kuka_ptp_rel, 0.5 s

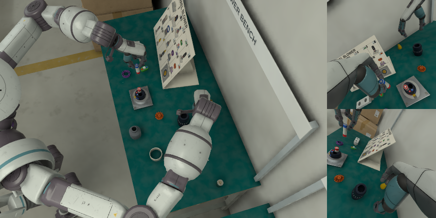R joints -41 115 84 90 107 -60 -20, 813 -380 157, 0 -1 -100, 73 68 -1, 73, tips 21 11 153, 30 104 155, 5 105 155. L joints 124 32 -71 110 66 -85 52, 737 -32 197, -1 0 -100, -92 40 1, 5, tips 21 -39 153, 24 -72 154, 9 -55 79. Torso joints 281. Base. Camera 330 -762 1340, 28 36 -89, 78 -63 -2

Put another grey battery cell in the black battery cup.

R: PTP_REL {A1 -0.07, A2 0.02, A3 -0.07, A4 0.10, A5 -0.10, A6 0.10, A7 0.11}
R: GRIP(73.1)
L: PTP_REL {A1 -1.88, A2 -5.33, A3 -2.13, A4 3.32, A5 -4.74, A6 -2.23, A7 7.92}
L: GRIP(0.0)
SET_torso({t1 1.3})
